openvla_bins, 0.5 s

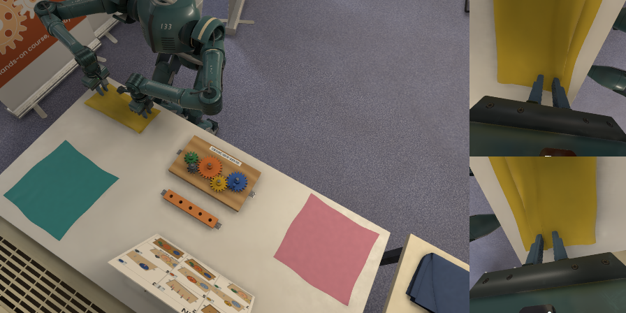R -597 -298 1360, -6 43 90, -50 77 -40, 19. L -388 -190 1322, -6 42 91, 50 -78 39, 18. Base. Camera 1955, 6 -43 -90

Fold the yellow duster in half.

128 131 134 128 128 128 50 128 130 133 128 128 128 49 128 128 128
